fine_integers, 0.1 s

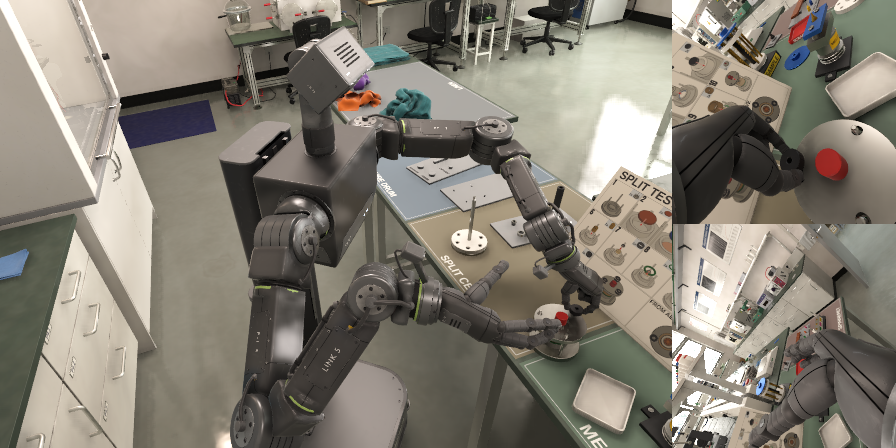R 475 -273 409, 69 73 5, 71 -65 -27, 81, tips 13 -10 103, 18 89 104, 3 90 105, -11 90 102, -24 88 86. L 609 45 95, 1 0 -100, -100 9 -1, 12, tips 13 -22 105, 13 -55 105, 5 -38 58, -8 -35 51, -18 -34 47. Base. Camera 434 -729 852, -36 72 -60, 92 39 -8
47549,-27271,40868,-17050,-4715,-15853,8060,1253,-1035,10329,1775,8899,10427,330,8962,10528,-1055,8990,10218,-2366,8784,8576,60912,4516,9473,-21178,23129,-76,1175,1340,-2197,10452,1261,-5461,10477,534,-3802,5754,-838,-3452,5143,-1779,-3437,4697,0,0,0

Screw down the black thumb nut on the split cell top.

47557,-27304,40856,-17049,-4726,-15861,8060,1252,-1034,10329,1776,8898,10428,330,8961,10529,-1056,8989,10218,-2366,8784,8577,60942,4508,9447,-21177,23127,-65,0,1100,-3574,10072,1612,-4065,10025,529,-3806,5771,-847,-3448,5092,-1743,-3438,4718,-12,12,0
